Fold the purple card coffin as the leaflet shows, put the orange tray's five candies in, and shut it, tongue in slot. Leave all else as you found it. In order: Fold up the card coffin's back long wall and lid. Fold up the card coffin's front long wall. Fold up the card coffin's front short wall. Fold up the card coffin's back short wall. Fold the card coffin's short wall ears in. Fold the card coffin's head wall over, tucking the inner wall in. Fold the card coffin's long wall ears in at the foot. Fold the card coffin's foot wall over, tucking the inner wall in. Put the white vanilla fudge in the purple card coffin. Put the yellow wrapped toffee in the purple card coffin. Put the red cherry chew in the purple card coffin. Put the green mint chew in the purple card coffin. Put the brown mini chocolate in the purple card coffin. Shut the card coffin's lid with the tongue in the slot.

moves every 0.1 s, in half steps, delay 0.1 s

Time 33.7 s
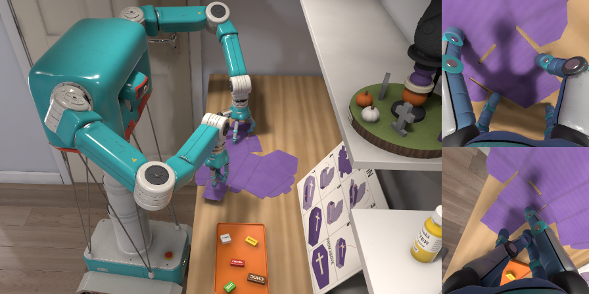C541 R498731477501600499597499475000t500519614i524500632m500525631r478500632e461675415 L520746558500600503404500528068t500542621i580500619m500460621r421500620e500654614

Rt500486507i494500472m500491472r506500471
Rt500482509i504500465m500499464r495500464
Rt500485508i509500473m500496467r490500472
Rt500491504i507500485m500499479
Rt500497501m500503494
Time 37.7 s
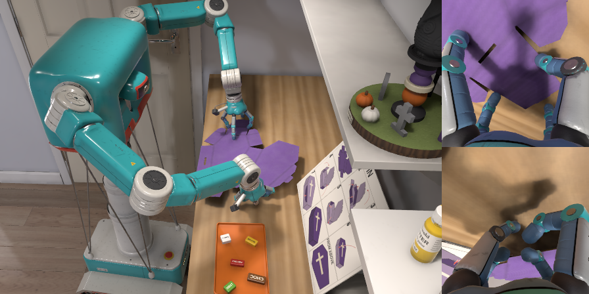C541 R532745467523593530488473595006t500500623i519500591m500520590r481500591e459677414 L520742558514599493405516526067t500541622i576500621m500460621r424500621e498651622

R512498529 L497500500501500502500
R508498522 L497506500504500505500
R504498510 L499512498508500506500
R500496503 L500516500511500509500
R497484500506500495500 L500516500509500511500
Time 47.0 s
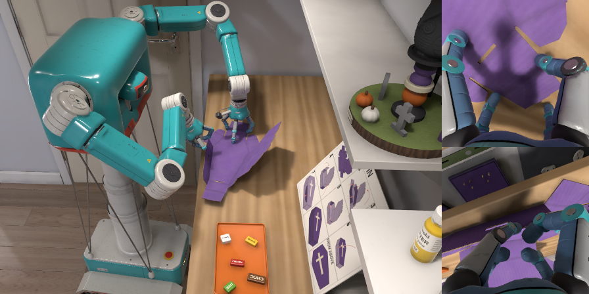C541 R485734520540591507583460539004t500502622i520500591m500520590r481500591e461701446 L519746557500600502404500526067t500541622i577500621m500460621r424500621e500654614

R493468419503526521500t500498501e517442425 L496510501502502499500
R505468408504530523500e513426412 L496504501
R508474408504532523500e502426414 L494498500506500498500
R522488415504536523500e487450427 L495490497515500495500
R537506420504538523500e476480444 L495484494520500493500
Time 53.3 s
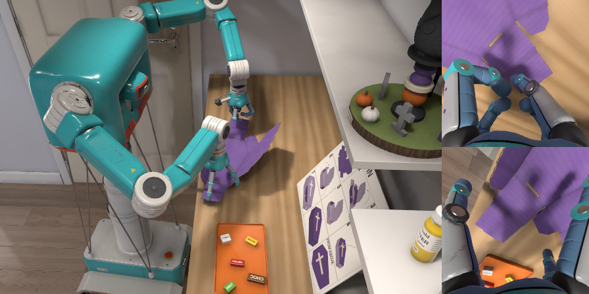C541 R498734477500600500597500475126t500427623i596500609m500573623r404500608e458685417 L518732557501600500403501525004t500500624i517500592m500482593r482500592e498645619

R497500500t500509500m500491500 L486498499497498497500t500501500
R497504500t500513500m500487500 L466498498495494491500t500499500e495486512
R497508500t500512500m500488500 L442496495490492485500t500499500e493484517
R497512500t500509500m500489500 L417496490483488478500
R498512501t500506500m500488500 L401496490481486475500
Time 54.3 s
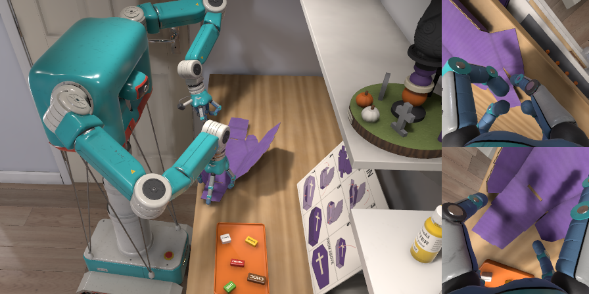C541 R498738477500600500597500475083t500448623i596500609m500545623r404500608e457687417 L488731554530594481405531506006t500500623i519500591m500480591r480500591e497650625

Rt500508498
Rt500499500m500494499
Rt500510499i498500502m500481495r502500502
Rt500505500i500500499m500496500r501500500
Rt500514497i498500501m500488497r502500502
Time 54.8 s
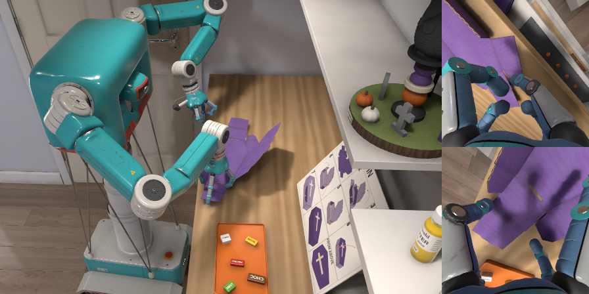C541 R498738477500600500597500475065t500457623i596500609m500536621r404500609e457687417 L486731554532593480406533504006t500500623i519500591m500480591r480500591e497651624

R497504500t500498498i501500499m500510501r499500499 L500502500
R494512500t500496499i503500497r497500497 L500508500
R493522498499502498500i503500497r497500497 L498518501
R492528497i503500497m500505501 L498526501
R493528498i502500498r498500498 L500530500
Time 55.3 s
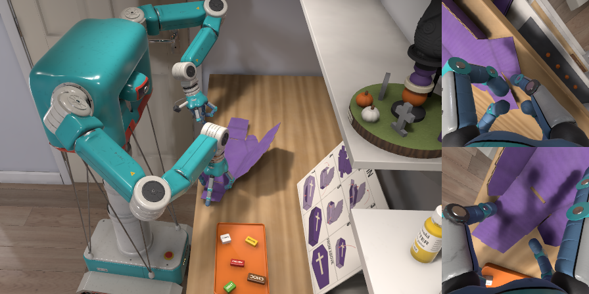C541 R497741477501600500597499475064t500460621i593500611m500538620r406500610e456689417 L486733554532593480406533504006t500500623i519500591m500480591r480500591e498653624

R497520500i502500498 L500532500500502500500
R497516500 L498528501
R498510501i502500498 L498522501
R498506501i504500496 L499512498
L500504500
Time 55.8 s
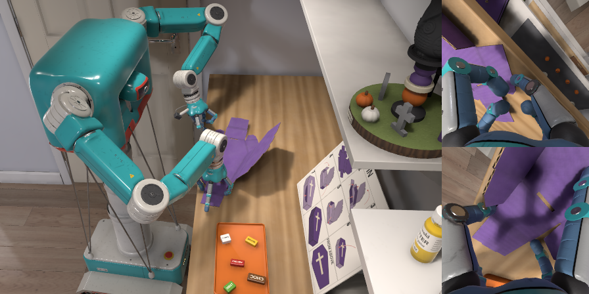C541 R496746477501600500597499475067t500460621i591500613m500540621r406500611e454691417 L486741554531593480406533505006t500500623i519500591m500480591r480500591e497660623

hold
hold
hold
Rt500505496m500495495
R498508501t500506495
R500508500t500506495m500495495
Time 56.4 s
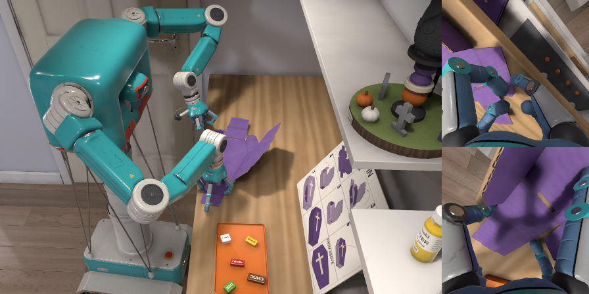C541 R496746477501600500597499475064t500461619i592500612m500538619r406500611e454691417 L486742554531593480406533505006t500500623i519500591m500480591r480500591e497660623

Rt500504499m500497501
R499504498t500504502i502500498m500493501r500500499
Rt500504502i499500501m500492501r503500502
Rt500505499i498500502m500491498r504500503
R499506498499500498500i497500502r503500502
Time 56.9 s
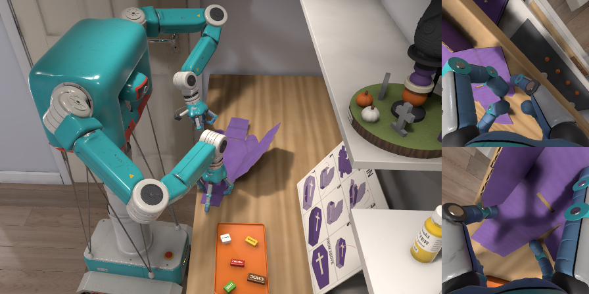C541 R496747477501600500597499475061t500463618i590500614m500538618r410500614e454692418 L486742554531593480406533505006t500500623i519500591m500480591r480500591e497660623

Rr501500501
hold
Rt500507499i497500502m500489497
R499502498504500499500t500512497i496500503m500483495 L499500498
R499498498508500501500t500515495i495500503m500478492r501500500 L499502498
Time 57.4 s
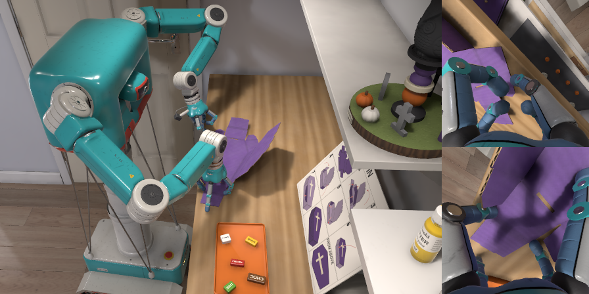C541 R496747477501600500597499475061t500463617i587500616m500538618r413500616e454692418 L486742554531593480406533505006t500500623i519500591m500480591r480500591e497660623

R499492498511502504500t500515495r502500501 L497504500e500502494
R499484498511502509500 L498504501e500500494
R499478498509500513500i497500502r505500503
R502476499506500513500i496500502r505500503
R503480500506500510500
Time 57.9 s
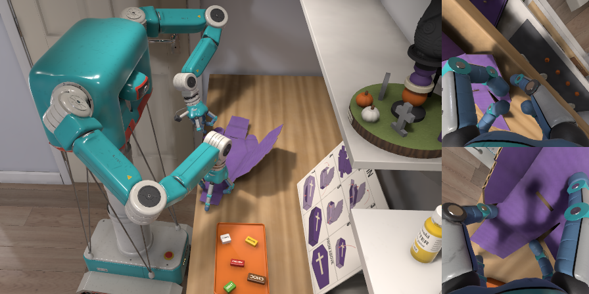C541 R496744476493599509596509474061t500463617i582500619m500537618r417500618e453691416 L486744554531593480406533505006t500500623i519500591m500480591r480500591e497661623

R498486501504500507500r504500502
R498490501i498500501
R500494500501500502500
Rt500516494i498500501r502500501
hold
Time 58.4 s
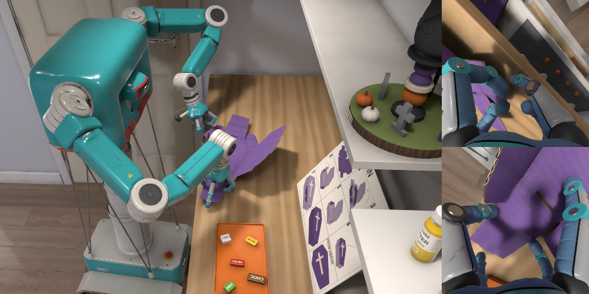C541 R497741477489599511596514474061t500463618i578500621m500537618r421500620e454690416 L486744554531593480406533505006t500500623i519500591m500480591r480500591e497661623

L499498498
L505500496
L509502492
R497502500497500497500 L516506488
R496508501495500494500 L519508486500502500500
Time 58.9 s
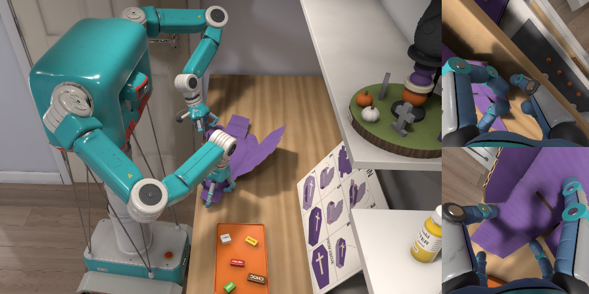C541 R497742476489599511596514474061t500463618i577500622m500537618r422500621e454690416 L488744552531593480406533505006t500500623i519500591m500480591r480500591e498661622

R496512501493500492500 L518506487
R497516503492500491500 L512502490
R497520503489500491500 Lt500501500
R496518501489498491500 L502498499
R496514501492498491500 L503490497
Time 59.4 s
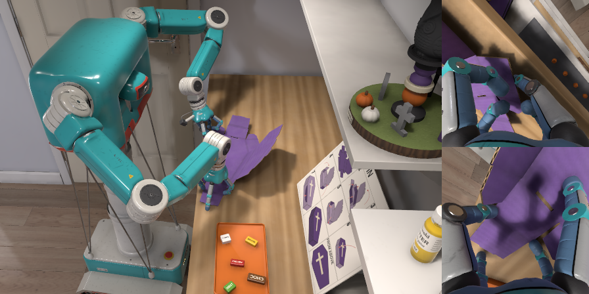C541 R496746477497600504596504474061t500463618i577500621m500537618r422500621e454691417 L492746550531593480406533506005t500499623i519500591m500480591r480500591e498661620

R496516501495500494500 L508482493
L515472490
L521468484
L527470479e505470485
L530478477e506476482
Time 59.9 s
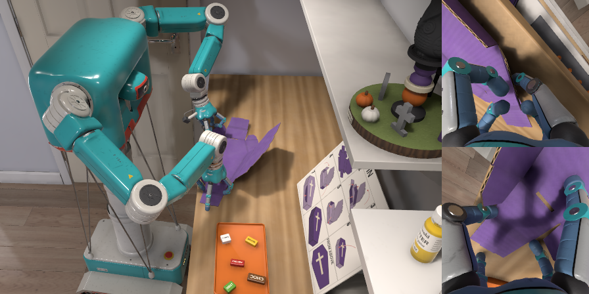C541 R496747477501600502597499474061t500463618i578500621m500537618r421500620e454692417 L495740547531593480406533506008t500502624i519500591m500480591r480500591e499657619

L532488475t500498499e506484482
L532496475
L527500479t500497499
L519504486
L509502492
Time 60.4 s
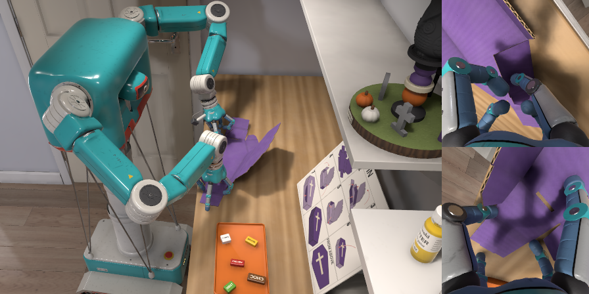C541 R496747477501600502597499474061t500463618i578500621m500537618r421500620e454692417 L503739541531593480406533506006t500500623i519500591m500480591r480500591e500654614

Lt500498499
Lt500499499
hold
hold
hold
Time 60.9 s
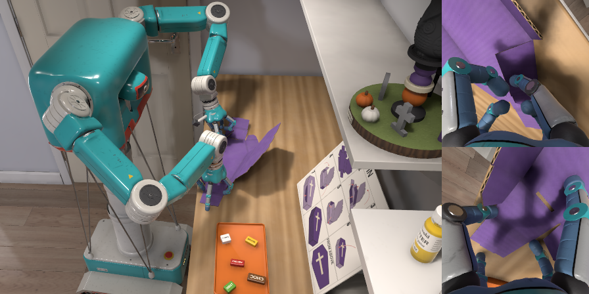C541 R496747477501600502597499474061t500463618i578500621m500537618r421500620e454692417 L504739540531593480406533506005t500499622i519500591m500480591r480500591e500654613

L503500500t500501500
hold
L501500502
Lt500501501
L500500500
hold
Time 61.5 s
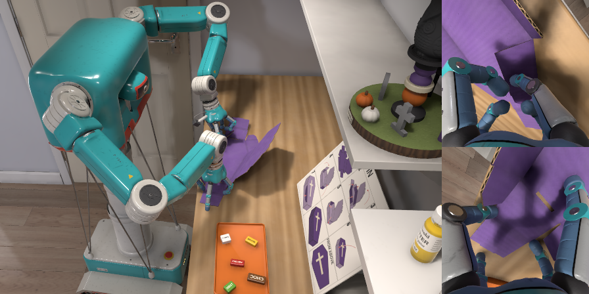C541 R496747477501600502597499474061t500463618i578500621m500537618r421500620e454692417 L504739540531593480406533506005t500499623i519500591m500480591r480500591e500654613

hold
Lt500501501
L495496504
L485492513
L470490523
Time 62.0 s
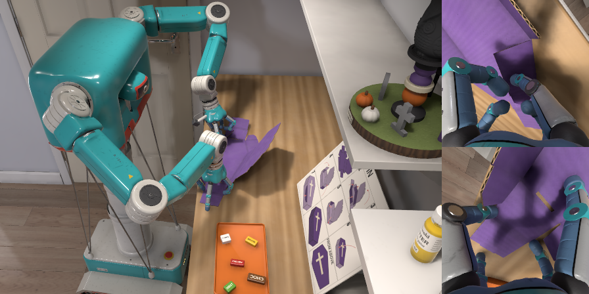C541 R496747477501600502597499474061t500463618i578500621m500537618r421500620e454692417 L503739541531593480406533506006t500500623i519500591m500480591r480500591e500654614

R496510498500500500500 L457488532
R496506498503500500500 L465478539504508502500
R497500500504500499500e496502498 L483458539511520509500e491440526
R496494501505498493500e492494488 L511448531519532515500e489402509
R494490500504500489500 L540446521524542522500t500500499e488398492
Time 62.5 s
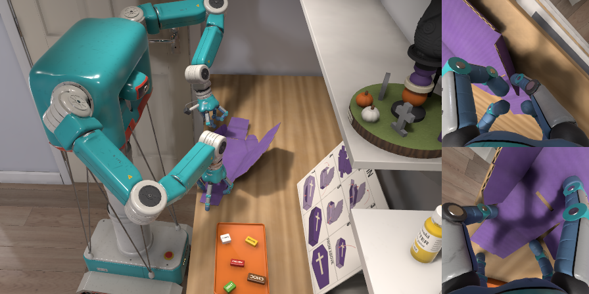C541 R496746477502600504597499474061t500463618i577500621m500537618r420500620e453692416 L496732551525595482406528517006t500500624i519500591m500480591r480500591e498648621

R496486498502500490500 L557446517527546525500e488422484
R497484500501500489500 L560452514524554522500
R498480501498500486500 L556460512520562520500
R496482501498500489500 L550472512513572515500
R497484500499500490500 L545490512502584509500
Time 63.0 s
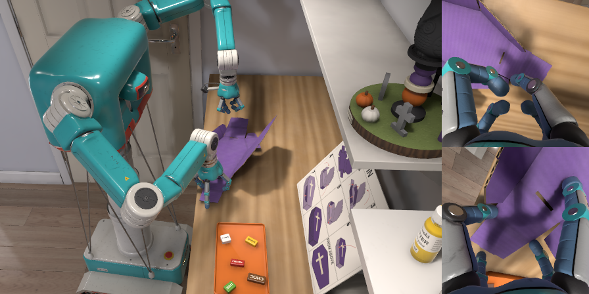C541 R496743477513599504596488474061t500463618i576500622m500537618r422500621e451690413 L511721555501600496424503565006t500500623i519500591m500480591r480500591e496631619

R498490501499500493500 L542502511494592502500
R498494501 L542506511491594502500e504530510
L542506509491592502500e505530503
L541506507490592501500e507534499
L541508501486594499500e507538496
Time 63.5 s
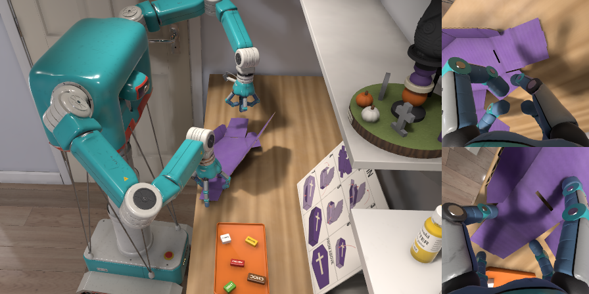C541 R495741477517598503595484475061t500463618i576500622m500537618r422500621e451690412 L522721557493599493490506599006t500500623i519500591m500480591r480500591e497638621

L540512491482592494500e506540495
L540516482477590491500e506546492
L538518477474588488500e507550486
L540520476471588488500e506550482
L541520475471588488500
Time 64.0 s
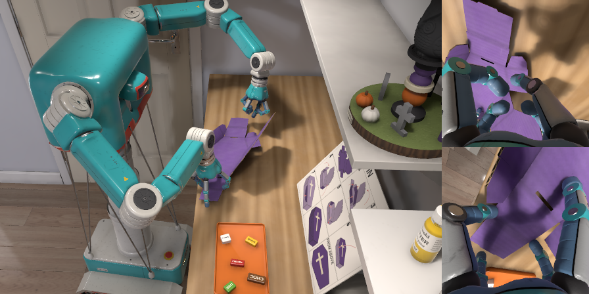C541 R496741477517599503595485475061t500463618i576500622m500537618r422500621e451690412 L534726553487597480574523564006t500500623i519500591m500480591r480500591e499650619

L537524476474582488500
L531528478475572490500
L521538482482554492500
L509550486492528494500
L502550490
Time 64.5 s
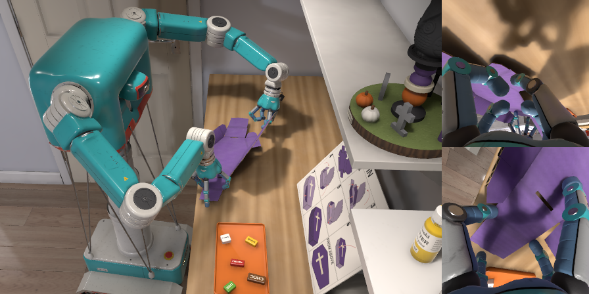C541 R496741477517599503595485475061t500463618i576500622m500537618r422500621e451690412 L543735547478593470597524502006t500500623i519500591m500480591r480500591e500665608

L499540493499502498500
L497524497
L497510500
hold
hold
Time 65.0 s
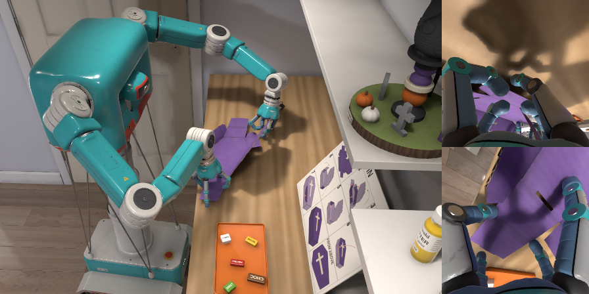C541 R496741477517599503595485474061t500463618i576500622m500537618r422500621e451690412 L543744545478593469597523500006t500500623i519500591m500480591r480500591e499671603

hold
hold
hold
L497494500
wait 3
L492500499
L483502499e501494513
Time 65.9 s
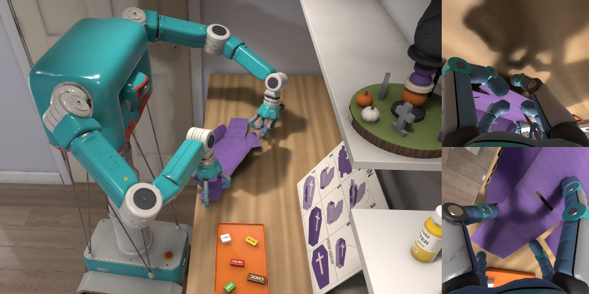C541 R496741477517599503595485475061t500463618i576500622m500537618r422500621e451690412 L543743545478593469597523500006t500500623i519500591m500480591r480500591e499671603

R498502501500500503500 L477506498
R500506500498500507500 L473506497
R500512500498500510500 L475508498
R498518501498500513500 L480504499
R497520500497500515500 L489500499
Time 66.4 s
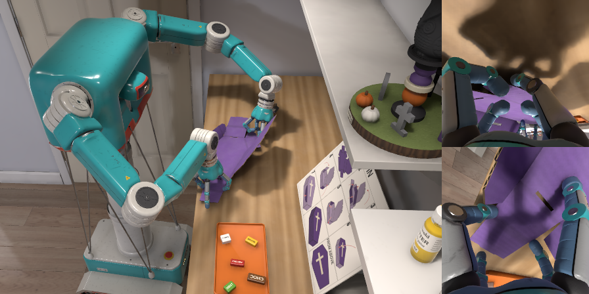C541 R496744477511599502596490475061t500463618i576500622m500537618r422500621e452690414 L537746545478593469597523500006t500501623i519500591m500480591r480500591e499671608

R500518500499502514500
R500516500498502510500 L494490500t500499500
R499516498497500508500 L489480496
L482472494
L475468490t500498500
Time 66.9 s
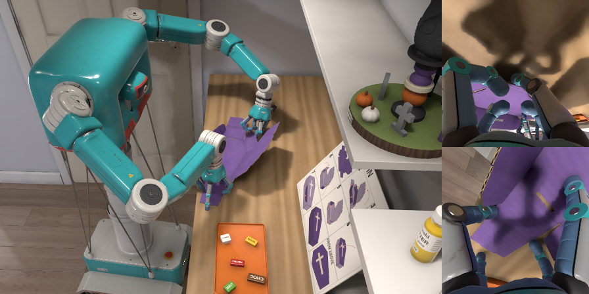C541 R496747477501600501597500475061t500463618i578500621m500537618r421500620e454691417 L534743544478593470597523500007t500501624i519500591m500480591r480500591e499670610

L468470488
L464478486e500478516
L461488486
L460496487t500499499
L468504491
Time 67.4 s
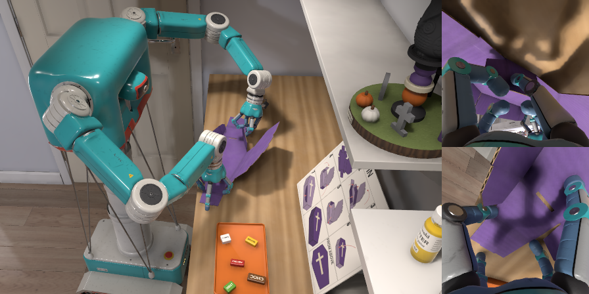C541 R496747477501600502597499475061t500463617i578500621m500537618r421500620e454691417 L526738541479593470597523500007t500501624i519500591m500480591r480500591e499664614

L476506494
L487502498t500498498
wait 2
Lt500498499
hold
L502500499
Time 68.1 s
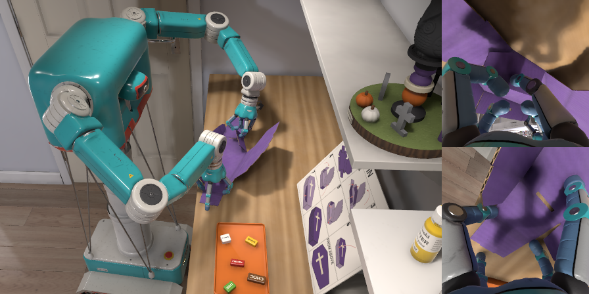C541 R496747477501600502597499475061t500463617i578500621m500537618r421500620e454691417 L521739540478593470597523500006t500500623i519500591m500480591r480500591e499664616

Lt500499500
hold
L499500498
Lt500501501
hold
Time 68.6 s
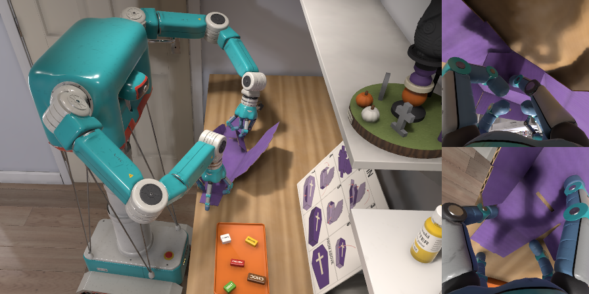C541 R496747477501600502597499475061t500463617i578500621m500537618r421500620e454691417 L521739540478593470597523500004t500498623i519500591m500480591r480500591e499665616

hold
L512494505t500501500
L528490510500498500500
L545486519t500501500
L554484525501496502500t500501500
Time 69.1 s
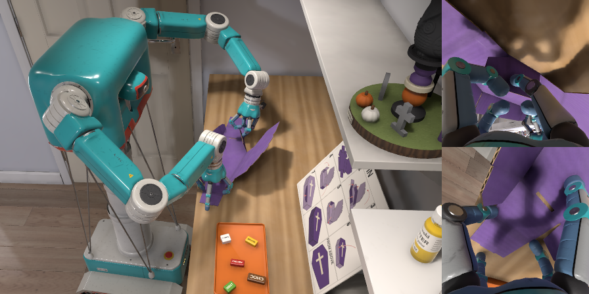C541 R496747477501600502597499475061t500463617i578500621m500537618r421500620e454691417 L525738542479593469597523501006t500500623i519500591m500480591r480500591e499665615

L544474533505482503500
L528466539511464504500e502464517
L507464536519440507500
L490466525526420509500
L485468519530412511500t500499500
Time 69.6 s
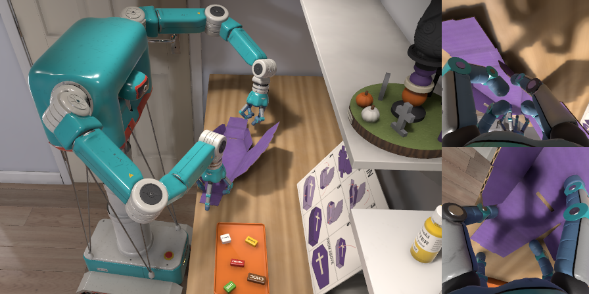C541 R496747477501600502597499475061t500463617i578500621m500537618r421500620e454691417 L533731551484595474589525537006t500501623i519500591m500480591r480500591e499658618

L485470519529410512500e501448502
L482472519529410512500e499448496
L482474516526410512500e499458493
L478484508519408507500e499464493
L473496502515406503500
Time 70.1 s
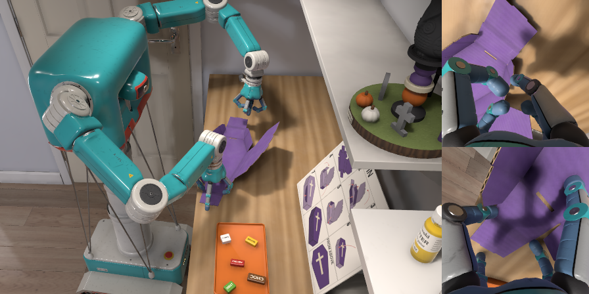C541 R496747477501600502597499475061t500463617i578500621m500537618r421500620e454691417 L528724556490599490527512595006t500500623i519500591m500480591r480500591e499645619

L472502498511406501500
L471506494509406498500e498474491
L471508494509404498500
L469508492509404498500
L471512491509404498500
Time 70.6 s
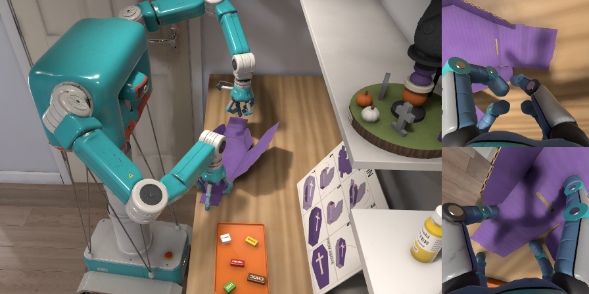C541 R496747477501600502597499475061t500463617i578500621m500537618r421500620e454691417 L520726555498600496443502582006t500500623i519500591m500480591r480500591e498638617

L475518487506408498500e505492469
L485524486503424500500e506502471
L492524488501446502500e506508476
L498514494500470500500
hold
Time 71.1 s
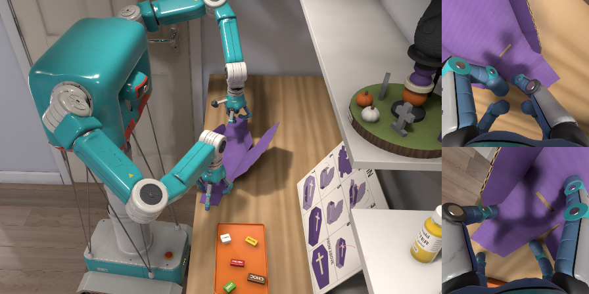C541 R496747477501600502597499475061t500463617i578500621m500537618r421500620e454691417 L515732553500600500404500528006t500500623i519500591m500480591r480500591e499637610

L500498500
hold
Lt500501500
Lt500511504i503500509m500497509r497500509
Lt500534508i517500526m500483526r483500526
Lt500552506i540500532m500461532r461500532
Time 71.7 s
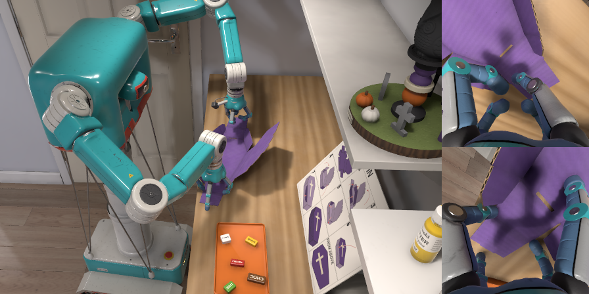C541 R496747477501600502597499475061t500463617i578500621m500537618r421500620e454691417 L515732553500600500403500526013t500506625i520500596m500479597r479500596e499637610

Lt500554498i548500522m500453522r453500522
Lt500542492i535500508m500466508r466500508
Li520500499m500481499r480500499
Lt500511496
hold
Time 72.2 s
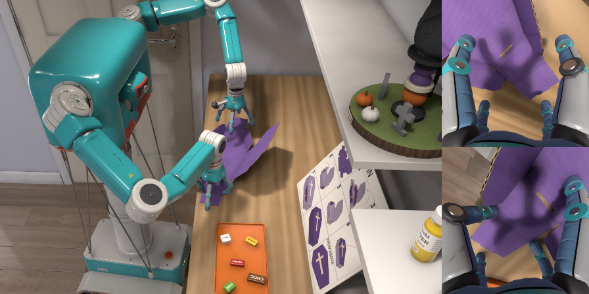C541 R496747477501600502597499475061t500463617i578500621m500537618r421500620e454691417 L515732553500600500403500526126t500571624i571500624m500430624r430500624e499637610

L500500500
L500516500
L501532502
L503542500
L502542499
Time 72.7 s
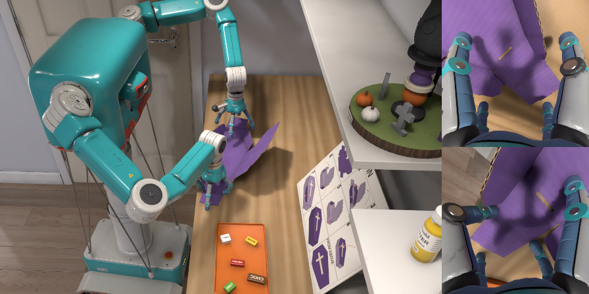C541 R496747477501600502597499475061t500463617i578500621m500537618r421500620e454691417 L516736553500600500403500526126t500573623i573500623m500428624r427500623e500639609

L500534500
L500522500
L500510500
L500502500
hold
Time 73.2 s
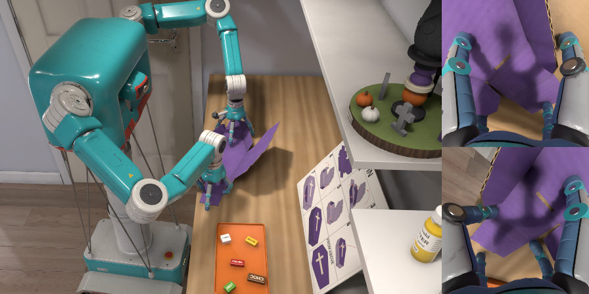C541 R496747477501600502597499475061t500463617i578500621m500537618r421500620e454691417 L516743553500600500403500526126t500573623i573500623m500428624r427500623e501645608

hold
Lt500496500i496500500m500503500r504500500
Lt500488500i488500500m500511500r512500500
Lr512500500
Lt500490499i490500499m500510499r511500499
Lt500493499i490500499m500509499r511500499
Lt500494500i489500500m500510500r512500500
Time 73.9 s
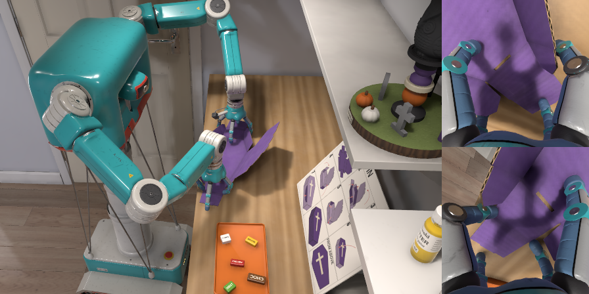C541 R496747477501600502597499475061t500463617i578500621m500537618r421500620e454691417 L516744553500600500403500526108t500561623i560500624m500439624r440500623e501645608

Lt500495500i488500500m500511500r513500500
Lt500494500i488500500m500512500r513500500
Lt500493500i488500500m500511500r512500500
Lt500492500i488500500m500512500r512500500
Lt500492500i488500500m500512500r512500500
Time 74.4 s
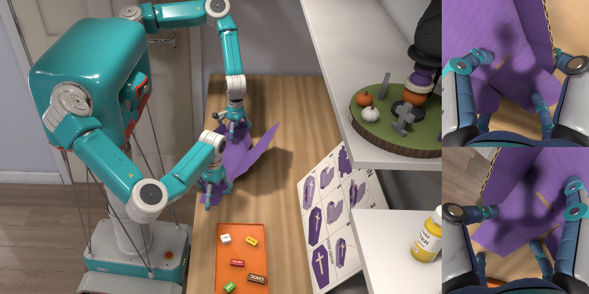C541 R496747477501600502597499475061t500463617i578500621m500537618r421500620e454691417 L516744553500600500403500526083t500551623i544500623m500455623r458500623e501645608

Lt500491500i488500500m500499500r512500500
Lt500489500i488500500r512500500
Lt500488500i487500500r503500500
L499498498t500496499i493500497m500511498r509500497
Lt500497499i494500497m500515498r508500497
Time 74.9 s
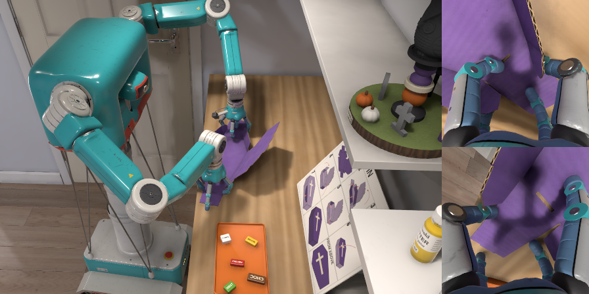C541 R496747477501600502597499475061t500463617i578500621m500537618r421500620e454691417 L516744553500600500403500526067t500537623i527500624m500457624r471500624e501645608

Lt500493498i491500496m500520497r513500496
Lt500492498i491500497m500516497r514500496
Lt500492498i492500497m500512496r515500495
Lt500494499i494500498m500509497r515500495
L498498494t500500501i502500501m500500501r509500497
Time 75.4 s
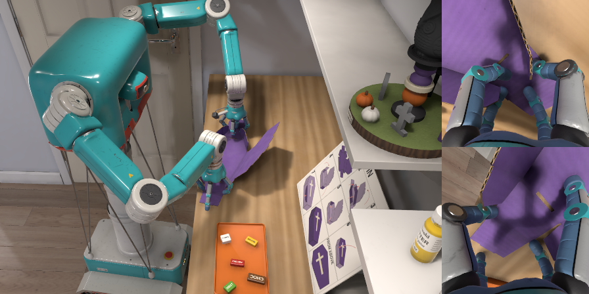C541 R496747477501600502597499475061t500463617i578500621m500537618r421500620e454691417 L516744553500600501403500526040t500530621i515500619m500477620r475500622e501645608

Lt500503501i505500503m500496502r507500498
hold
Lt500501500i503500501
Li501500500
hold
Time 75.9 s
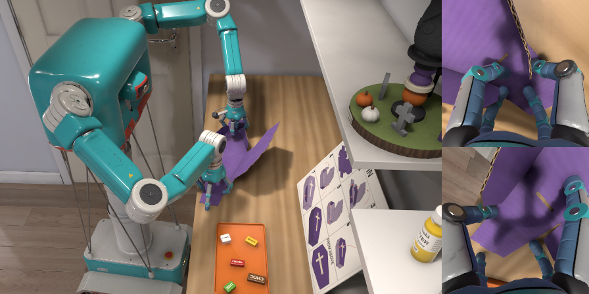C541 R496747477501600502597499475061t500463617i578500621m500537618r421500620e454691417 L516744554500600501403500526041t500531622i518500621m500477621r475500623e501645608

hold
hold
hold
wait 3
L498498491494500502500
L496498490487500503500
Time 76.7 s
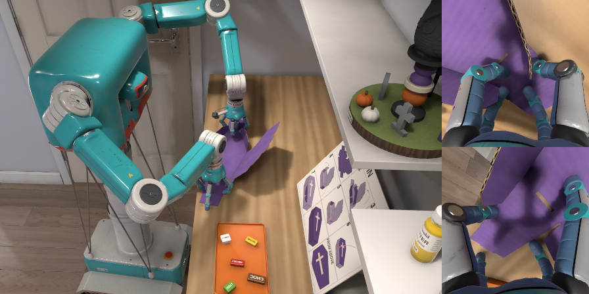C541 R496747477501600502597499475061t500463617i578500621m500537618r421500620e454691417 L516744553500600500403500526041t500531622i518500621m500477621r475500623e501645608

L497498487477500507500
L494498484465502509500
L497500487463502509500t500495499i495500499m500503500r509500498
L495500488464500510500t500494499i494500498m500505499r508500498e488532550
L497498487468500509500t500493499i492500498m500507498r508500498e489526539
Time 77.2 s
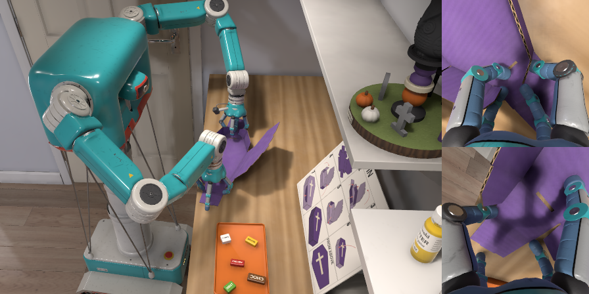C541 R496747477501600502597499475061t500463617i578500621m500537618r421500620e454691417 L515743550493596474403500526038t500529622i516500620m500477621r484500620e499650619

L498496486476500505500t500493498i492500497m500508497r508500497e491526529
L497496484484500503500t500493498i493500497m500509497r507500497e496520511
L494498484493500504500t500493498i494500497m500509497r506500497e500512500
L497496484496500501500t500495499i495500498m500508498r505500498
L496500490t500495499i496500498m500507498r504500498
